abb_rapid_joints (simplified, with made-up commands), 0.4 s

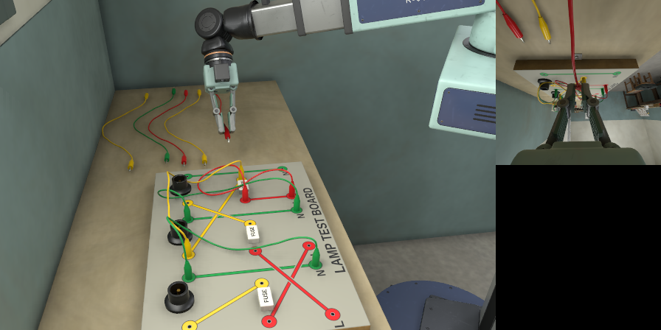R joints -8 77 75 76 35 -97 60, 555 201 74, -37 52 -77, -81 -58 0, 10. Torso joints 706. Base. Camera 119 967 528, 38 -76 -53, -90 -44 -2
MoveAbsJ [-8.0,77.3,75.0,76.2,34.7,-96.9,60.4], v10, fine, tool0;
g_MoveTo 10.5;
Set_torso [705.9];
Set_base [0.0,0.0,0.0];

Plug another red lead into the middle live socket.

MoveAbsJ [-28.2,85.2,26.4,27.5,13.8,-88.4,75.3], v500, fine, tool0;
g_MoveTo 0.0;
